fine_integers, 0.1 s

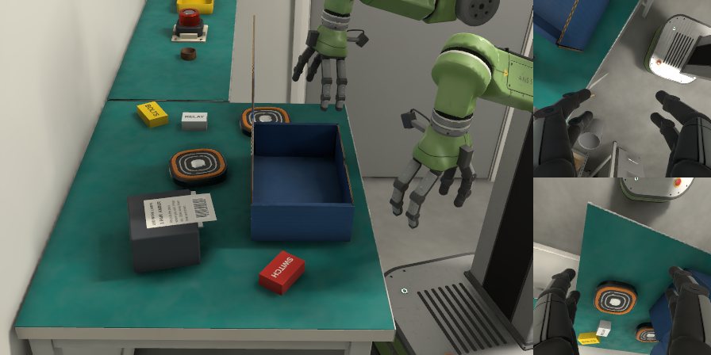R 422 -196 82, 19 2 -98, -9 100 0, 126, tips 18 -74 147, 18 74 147, -18 74 147, -18 -74 147. L 395 268 100, 3 -3 -100, -95 -30 -2, 91, tips 18 55 147, 18 -52 147, -18 -52 147, -18 52 147. Base. Camera 911 1011 749, -24 -78 -57, -96 28 2
42227,-19614,8181,-1389,29470,155,12610,1842,-7384,14667,1842,7367,14672,-1842,7367,14672,-1842,-7366,14673,39542,26802,10019,25342,-18520,624,9134,1842,5500,14698,1842,-5234,14700,-1842,-5234,14700,-1842,5234,14700,0,0,0

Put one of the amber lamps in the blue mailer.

42238,-19578,8218,-1382,29481,145,12610,1842,-7381,14669,1842,7362,14675,-1842,7362,14675,-1842,-7362,14675,39748,27295,10225,22498,-22046,697,8632,1842,5094,14699,1842,-4964,14649,-1842,-4964,14649,-1842,4964,14649,0,-1,0
